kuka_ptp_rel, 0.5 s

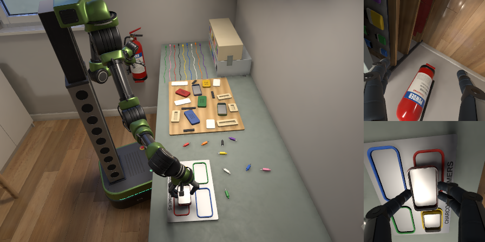R joints 86 31 73 36 -86 118, 191 -811 917, 0 0 -100, -94 34 0, 49, tips 0 -33 145, 12 33 146, -12 33 146. L joints 33 -23 128 -28 -111 -35, 281 427 866, 33 34 -88, -94 6 -33, 126, tips 0 75 145, 12 -74 147, -12 -74 147. Torso joints 651. Base. Camera 21 -1331 1813, 25 70 -67, 92 -38 -6

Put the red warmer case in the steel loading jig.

R: PTP_REL {A1 -0.28, A2 -0.04, A3 0.11, A4 -0.46, A5 0.20, A6 0.54}
R: GRIP(34.1)
